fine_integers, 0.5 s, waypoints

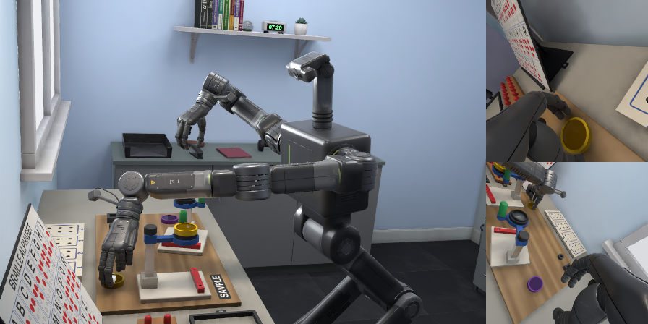R 373 -244 259, 0 0 -100, 94 34 0, 40, tips 15 19 124, 24 74 125, 6 74 125, -10 40 66, -21 39 60. L 713 170 39, 0 0 -100, -53 -85 0, 65, tips 15 -7 125, 24 -87 125, 6 -88 125, -10 -40 65, -21 -39 59. Base. Camera 973 1408 669, -42 -87 -25, -91 41 7
37251,-24370,25947,17972,25694,-20,4013,1452,1886,12390,2358,7394,12504,618,7404,12514,-965,4033,6615,-2098,3885,5986,71278,17040,3894,-30148,8705,35,6517,1511,-734,12464,2385,-8749,12543,598,-8751,12538,-977,-4038,6544,-2122,-3943,5922,0,0,0

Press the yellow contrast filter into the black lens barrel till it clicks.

37260,-24378,25947,17975,25698,-14,4017,1463,1889,12392,2354,7393,12506,622,7414,12513,-971,4066,6599,-2074,3878,5991,71299,17045,2884,-30146,8715,19,6887,1508,-529,12461,2388,-8870,12543,601,-8867,12537,-979,-4037,6539,-2116,-3932,5941,-14,9,-1
